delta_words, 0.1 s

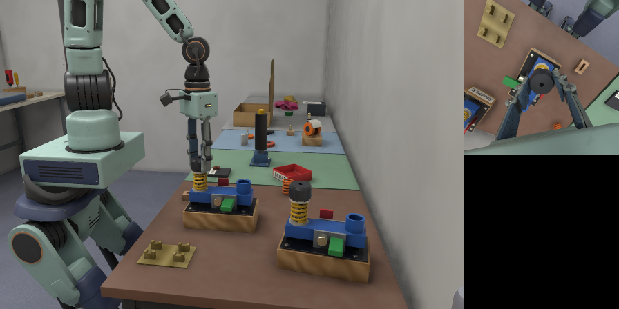R -87 310 955, 0 100 0, -58 0 81, 48. Base. Camera 483, 0 29 96, 100 1 0

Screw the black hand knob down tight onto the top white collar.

R tipaway 0 open 15 B500500500
